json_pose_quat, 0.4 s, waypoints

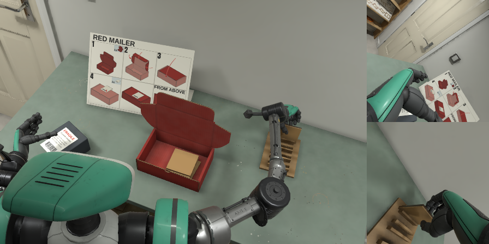R 608 -610 92, -11 -41 -91, 96 -27 0, 24, tips 15 27 124, 21 67 125, 4 67 125, -13 67 122, -28 68 109. L 468 240 222, 69 -72 -1, -72 -68 14, 96, tips 15 12 123, 21 -106 124, 4 -106 125, -13 -107 122, -28 -104 102. Base. Camera -342 -224 1280, 63 0 -78, 4 -100 3
{"right": {"position": [0.608, -0.610, 0.092], "rotation": [0.131, 0.780, 0.588, -0.170], "gripper": 0.024, "thumb": [0.015, 0.027, 0.124], "index": [0.021, 0.067, 0.125], "middle": [0.004, 0.067, 0.125], "ring": [-0.013, 0.067, 0.122], "little": [-0.028, 0.068, 0.109]}, "left": {"position": [0.468, 0.240, 0.222], "rotation": [0.322, 0.670, -0.233, 0.627], "gripper": 0.096, "thumb": [0.015, 0.012, 0.123], "index": [0.021, -0.106, 0.124], "middle": [0.004, -0.106, 0.125], "ring": [-0.013, -0.107, 0.122], "little": [-0.028, -0.104, 0.102]}, "base": [0.000, 0.000, 0.000]}

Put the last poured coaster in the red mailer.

{"right": {"position": [0.609, -0.610, 0.091], "gripper": 0.014, "thumb": [0.015, 0.032, 0.124], "index": [0.021, 0.062, 0.125], "middle": [0.004, 0.062, 0.125], "ring": [-0.013, 0.062, 0.122], "little": [-0.028, 0.062, 0.109]}, "left": {"position": [0.467, 0.240, 0.222]}}
